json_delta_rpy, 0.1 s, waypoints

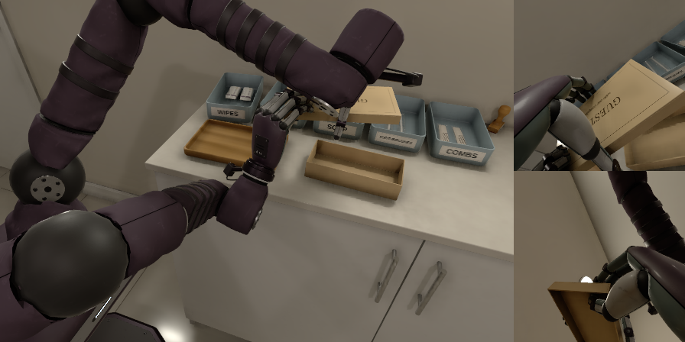R 440 493 194, 42 87 25, -23 -17 96, 0, tips 15 34 139, 21 47 141, 4 46 140, -12 45 136, -27 46 121. L 517 528 178, -13 26 -96, 16 -95 -28, 114, tips 16 32 134, 21 -117 136, 4 -117 136, -13 -117 132, -29 -118 114. Camera 555 -124 516, -24 74 -63, 95 33 2

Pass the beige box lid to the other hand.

{"right": {"position": {"x": 0.2, "y": -0.1, "z": -0.3}, "rotation": {"roll": 0.1, "pitch": 0.0, "yaw": 0.4}, "thumb": {"thumb_x": -0.7, "thumb_y": 10.9, "thumb_z": -3.1}, "index": {"index_x": -0.7, "index_y": -9.1, "index_z": -4.2}, "middle": {"middle_x": 0.2, "middle_y": -2.6, "middle_z": -1.0}, "ring": {"ring_x": 0.0, "ring_y": -1.5, "ring_z": -0.7}, "little": {"little_x": 0.0, "little_y": -0.1, "little_z": 0.0}}, "left": {"position": {"x": 0.6, "y": -0.1, "z": 0.5}, "rotation": {"roll": -0.2, "pitch": 0.1, "yaw": 0.0}, "grip": 0.91, "thumb": {"thumb_x": -0.8, "thumb_y": -15.2, "thumb_z": 6.3}, "index": {"index_x": 0.0, "index_y": 15.7, "index_z": 4.9}, "middle": {"middle_x": 0.0, "middle_y": 15.2, "middle_z": 4.9}, "ring": {"ring_x": 0.0, "ring_y": 15.1, "ring_z": 3.9}, "little": {"little_x": 0.8, "little_y": 9.0, "little_z": 5.6}}}
